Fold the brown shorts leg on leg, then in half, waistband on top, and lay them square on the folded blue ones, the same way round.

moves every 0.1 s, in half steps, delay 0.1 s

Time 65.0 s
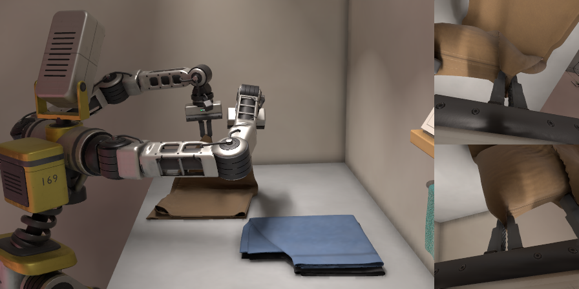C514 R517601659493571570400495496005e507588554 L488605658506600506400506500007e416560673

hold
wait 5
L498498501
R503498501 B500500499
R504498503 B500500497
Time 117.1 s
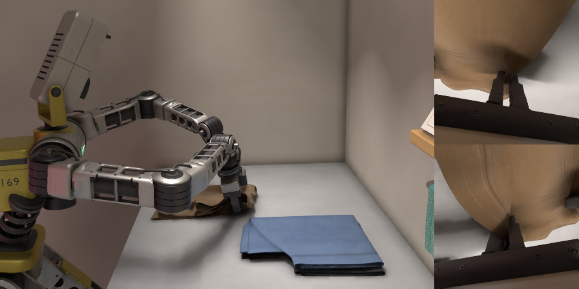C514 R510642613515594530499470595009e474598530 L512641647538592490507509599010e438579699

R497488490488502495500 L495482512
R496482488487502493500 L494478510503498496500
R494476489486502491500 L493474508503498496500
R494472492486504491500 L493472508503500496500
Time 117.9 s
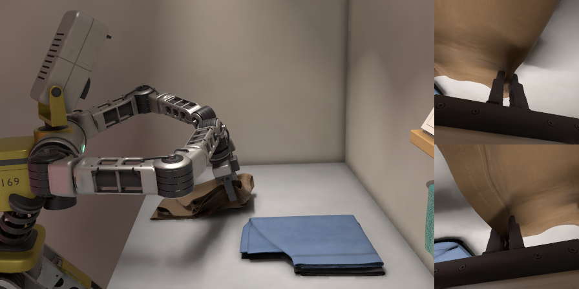C514 R507633612526595515499485599009e475591534 L509632648542590489508509599010e434575703

R498490492 L498488510504498498500
L500496509
hold
hold
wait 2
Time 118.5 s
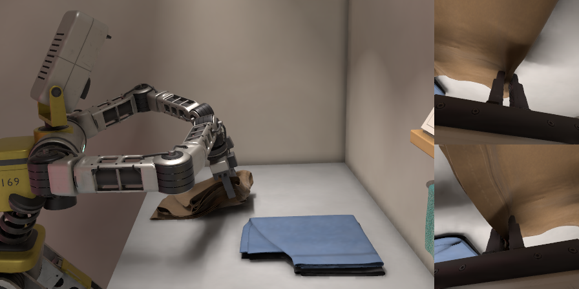C514 R507632612528595513500486599009e475590535 L509630648543590489507508599010e433574703

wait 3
R502490495495500498500 L501490506501500497500
R502480499 L500482504
R503472501495502498500 L499474503502500495500
R502466499496502497500 L499470498501500493500
R499458498495500496500 L497462495499500494500
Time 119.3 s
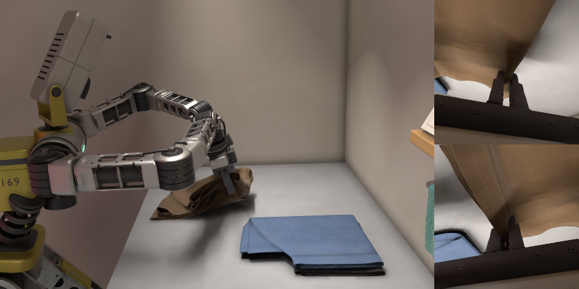C514 R507628612529595511500489599008e475587537 L509626647546588489508508599010e432572704

R496452497497500495500 L497454495499500494500
R497446495497500495500e496466502 L495446496500498491500
R496440493499500494500e495462498 L495442494500498491500
R495436491499500494500e495466498 L495438494498500492500
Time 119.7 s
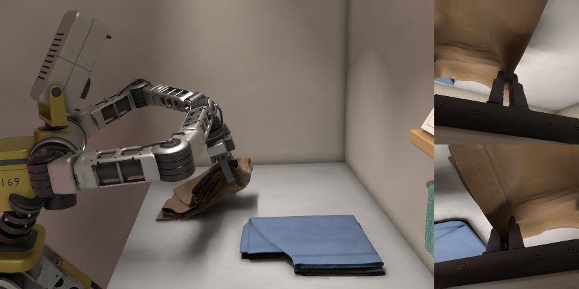C514 R506617611533594509499491600008e474580537 L508616646551585489508509599010e430568705

R494434489497498495500e494464501 L495436491498500492500
R494434489497498495500 L494434489500500491500
R496434488499498494500 L492434489500500491500
R497436486499498494500 L492438489501498493500e489468492
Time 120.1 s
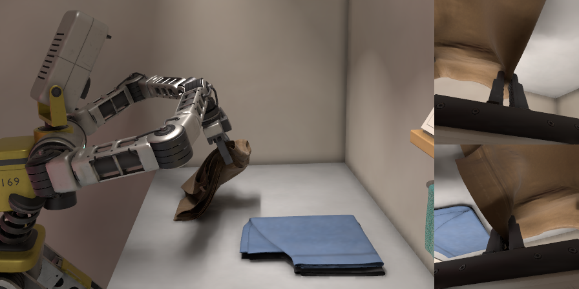C514 R505603609537593509498492600008e473573537 L507602644556582488509509599010e428563704

R494438485499496494500 L493438486499496494500
R493440483499496494500 L493440481499496494500
R495442482499496494500 L492442480500496491500
R496444479499496494500e484462486 L492448480500496491500
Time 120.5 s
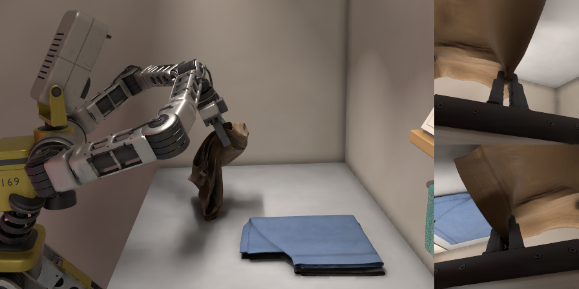C514 R504590606541591509495492600008e471567535 L505589641561579489507509599010e426557701

R496448479500496496500e477454478 L490448480499496494500
R494452480500496496500 L490452480499498494500
R494458480500496496500 L492458480499498494500
R497462481500498496500 L493464481500498496500
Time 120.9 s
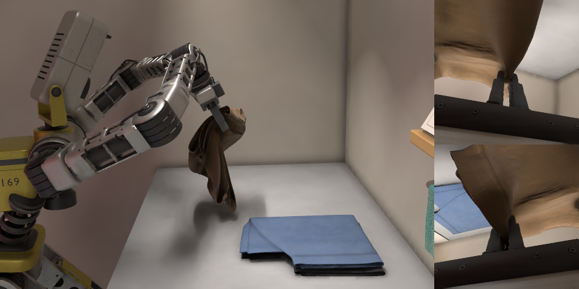C514 R503579602544589511492492599008e467560531 L503578636565575490505510599010e426552698

R497468486500498496500 L494470485500498496500
R498482492 L496482493
L499492498
R500500500
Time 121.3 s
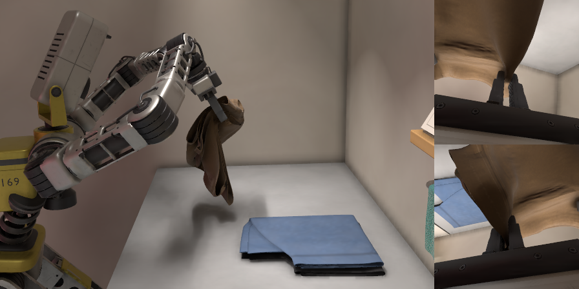C514 R503573599546588511490492599008e466558530 L502573634567573490504510599010e425550697

hold
hold
hold
hold
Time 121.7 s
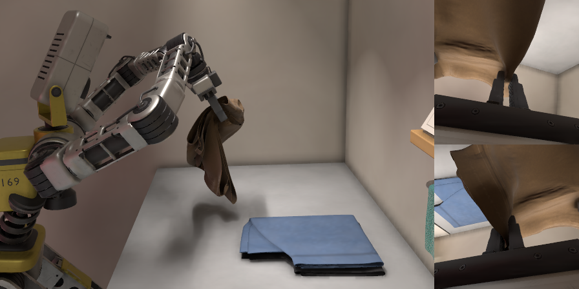C514 R503574599546588511490492599008e466558530 L502573633567574490504510599010e425550697

hold
hold
hold
hold
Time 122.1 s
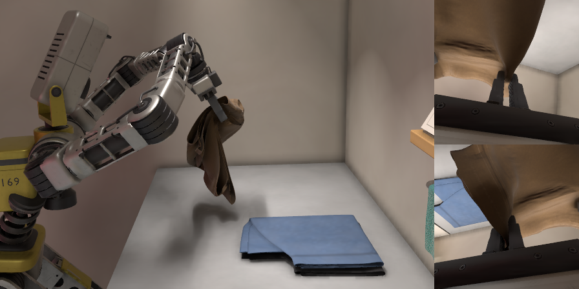C514 R503574599546588511490492599008e466558530 L502573633567574490504510599010e425550697

hold
hold
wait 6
Le507508501
Le517524502
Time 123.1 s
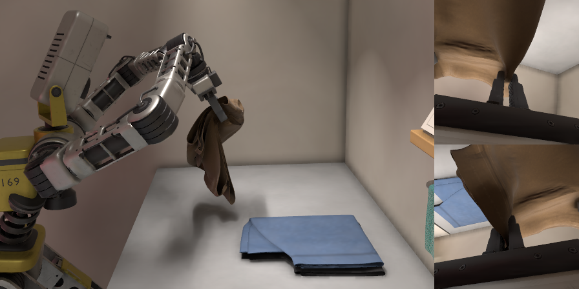C514 R503574599546588511490492599008e466558530 L502573633567574490504510599010e426551697

Le524534503
Le525534500
R498498496 L496500497e521526498
R491498487500498500500e493494483 L489500488500498500500e512510494
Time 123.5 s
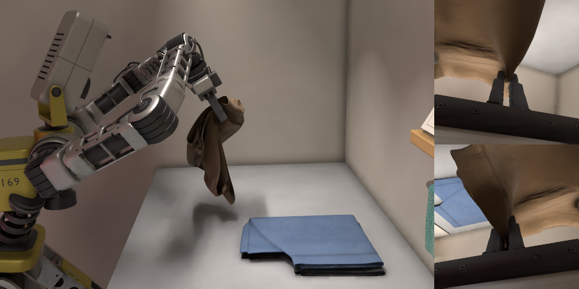C514 R503574599546588511490492599008e466558530 L502573633567574490504510599010e431558697

R484498477500496500500e487490471 L482498478500496500500e507496487
R480498470500494500500e483490464 L475498470e504488482
R479498468e485498463 L472498467500496500500
R475498466499496503500e488504464 L469500467501494502500
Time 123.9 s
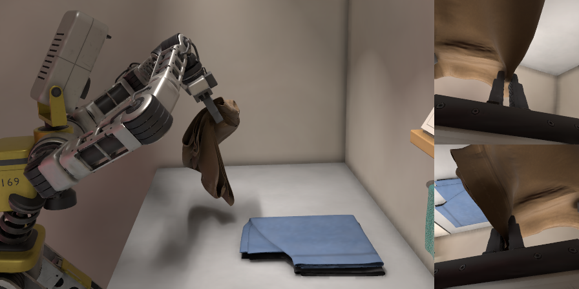C514 R499573593546588513487492599008e463557522 L497573628567574492501510600010e432556694

R473498462499494503500 L466498461501494502500
R473498460501492502500 L465498459500494500500
R472498458500492500500 L464498458500494500500
R469498458500494500500 L463498456500494500500e498468465
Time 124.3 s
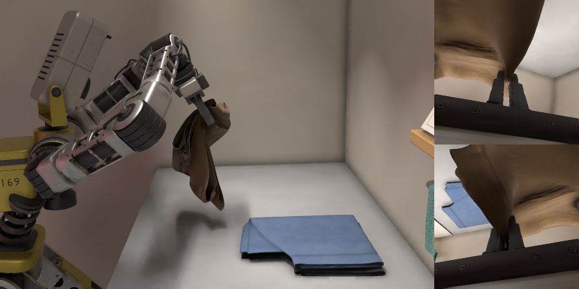C514 R493573585545588515482492598008e460559513 L490573619567574495496510599010e433552688

R468498456499494503500 L463498454500492500500e497466463
R470498455499494503500 L461498455498492501500e500474462
R471498457501492502500 L462500457499494503500e500478462
R471498457500492500500 L463500459501494502500
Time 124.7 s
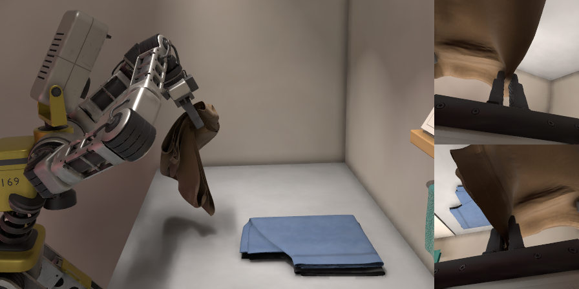C514 R486573575543588518478491597008e456562504 L482573609567574498491510599010e433545680

R472498458500494500500 L464498458500494500500
R473498460499494503500 L465498459500494500500
R474498464499494503500 L469498462
R475498466500494500500 L471498466500496500500
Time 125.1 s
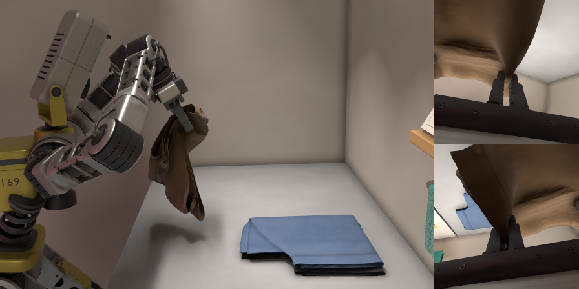C514 R481573567542589520473491596008e451565497 L474572600567574501487510599010e432541671

R478498471500496500500 L474498471499494503500
R482498473500496500500 L477498474
R487498480 L483500480500498500500e506500477
R493498490498498501500 L490500489e507506487
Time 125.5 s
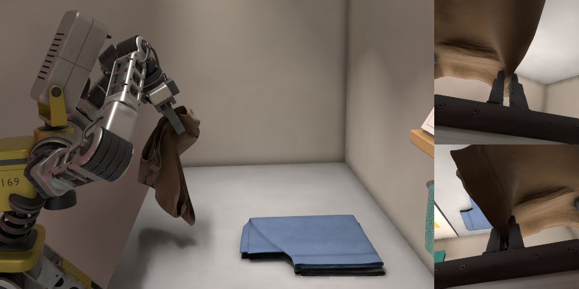C514 R477572561541588521471491595008e447567492 L469572594566575503484510598010e432540664

hold
R500500500
hold
hold
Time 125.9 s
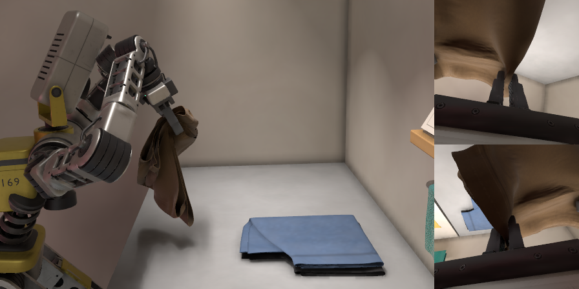C514 R476572560541589521470491595008e447567492 L469572594566575503484510598010e433540664

hold
Le516516496
Le530532493
Le536538490
